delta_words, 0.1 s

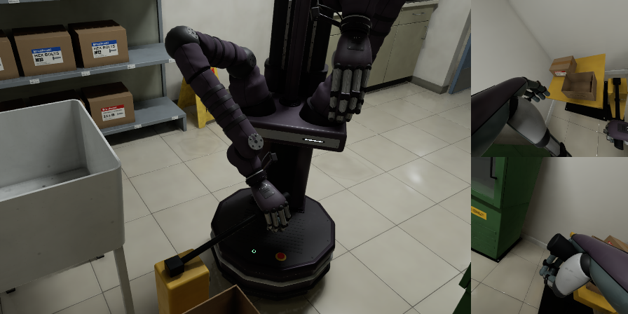R 170 787 850, 26 96 -3, 50 -17 -85, 0, tips 14 42 135, 23 43 140, 4 45 140, -13 42 136, -27 45 121. L 239 351 782, 0 100 0, 22 0 98, 114, tips 15 24 137, 21 -109 141, 4 -109 141, -13 -110 136, -28 -111 118. Camera 1011, 2 54 84, 100 -4 0

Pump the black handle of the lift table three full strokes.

R left 5 up 63 near 3 tipaway 6 tipright 9t501504498i498494498m500496499r500500500l500500500 L right 0 tipaway 0
